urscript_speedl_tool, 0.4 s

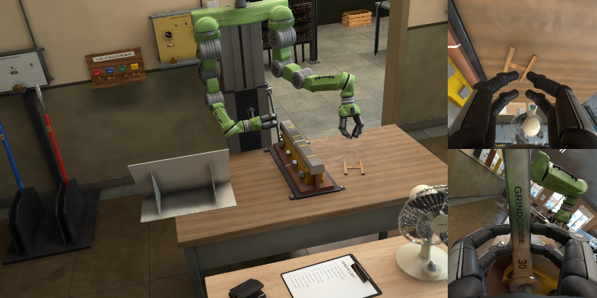R 169 935 1938, 99 0 17, 13 -60 -79, 25, tips 19 -23 129, 18 18 129, -18 19 129, -18 -23 129. L 494 958 1741, 6 94 -34, 99 0 17, 11, tips 18 14 147, 18 -14 147, -18 -14 146, -18 14 147. Base. Camera 1099, -6 48 87, 99 12 0

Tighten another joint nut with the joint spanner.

speedl(in_tool([-0.005, 0.061, -0.001, -0.01, -0.01, 0.50]), a=5) # right
rq_move(236) # right
set_thumb([0.000, 0.000, 0.000]) # right
set_index([0.000, 0.000, 0.000]) # right
set_middle([0.000, 0.000, 0.000]) # right
set_ring([0.000, 0.000, 0.000]) # right
speedl(in_tool([0.000, 0.000, 0.000, 0.00, 0.00, 0.00]), a=5) # left
rq_move(232) # left
set_thumb([0.000, 0.000, 0.000]) # left
set_index([0.000, 0.000, 0.000]) # left
set_middle([0.000, 0.000, 0.000]) # left
set_ring([0.000, 0.000, 0.000]) # left
set_base([0.000, 0.000, 0.000])
